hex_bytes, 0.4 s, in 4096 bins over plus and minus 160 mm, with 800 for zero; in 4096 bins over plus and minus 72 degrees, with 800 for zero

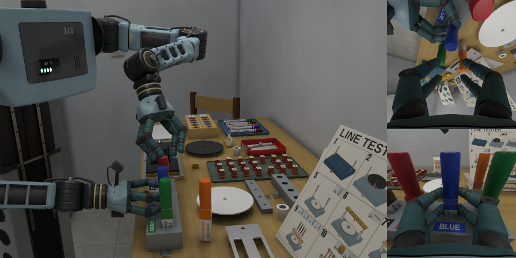R -86 405 769, 98 12 17, 17 0 -98, 19, tips 18 -18 131, 19 16 131, -19 16 130, -19 -18 130. L -70 281 757, 27 86 -43, 81 4 59, 38, tips 18 27 131, 19 -28 131, -19 -27 131, -19 27 131. Base. Camera 487, -1 29 96, 100 2 0

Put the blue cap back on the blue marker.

800800800800800800F748008008008008008008008008008008008007F98017F5800800800A8F800800800800800800800800800800800800800800800
